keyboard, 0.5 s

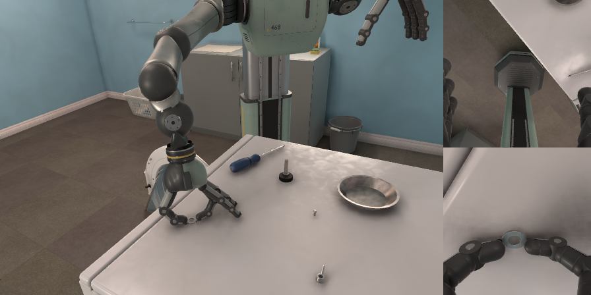R -92 470 557, 7 98 -19, 97 -2 25, 18, tips 0 -21 129, 23 101 131, 0 15 130, -23 97 134. L 397 142 809, 0 100 0, -97 0 -23, 126, tips 0 76 145, 23 -74 147, 0 -74 147, -23 -74 147. Camera 472, -3 46 89, 100 6 0

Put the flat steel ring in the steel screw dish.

R> r13 x15 index 0 -3 2 ring 0 -4 3
